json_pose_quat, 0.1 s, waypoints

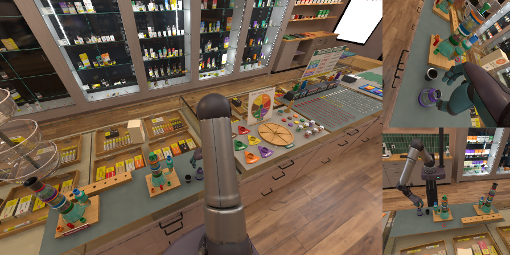R 461 -136 121, 0 0 -100, 39 92 0, 42, tips 15 18 125, 24 76 125, 7 75 125, -10 40 66, -21 40 59. Base. Camera 19 119 866, 68 -31 -66, -41 -91 0
{"arm": {"position": [0.461, -0.136, 0.121], "rotation": [0.000, -0.197, -0.980, 0.000], "gripper": 0.042, "thumb": [0.015, 0.018, 0.125], "index": [0.024, 0.076, 0.125], "middle": [0.007, 0.075, 0.125], "ring": [-0.010, 0.040, 0.066], "little": [-0.021, 0.040, 0.059]}, "base": [0.000, 0.000, 0.000]}

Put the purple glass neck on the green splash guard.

{"arm": {"position": [0.462, -0.136, 0.092], "rotation": [0.001, -0.195, -0.981, 0.002], "gripper": 0.041, "thumb": [0.015, 0.021, 0.125], "index": [0.024, 0.073, 0.125], "middle": [0.007, 0.072, 0.125], "little": [-0.021, 0.040, 0.058]}, "base": [0.000, -0.001, 0.000]}
